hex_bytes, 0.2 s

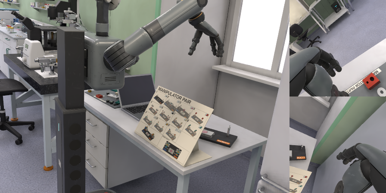R 259 183 1206, 0 100 0, 96 0 28, 96, tips 17 -13 122, 29 106 123, 6 107 125, -18 107 121. L -252 571 2053, -1 100 -1, 77 1 64, 45, tips 16 -16 124, 26 -78 124, 6 -77 125, -13 -40 66. Base. Camera 715, 2 31 95, 100 -7 0

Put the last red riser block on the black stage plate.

8008008008008008000008008008008008008008008008008008008009817B3A0980480177C87C800800800800800800800800800800800800800800800
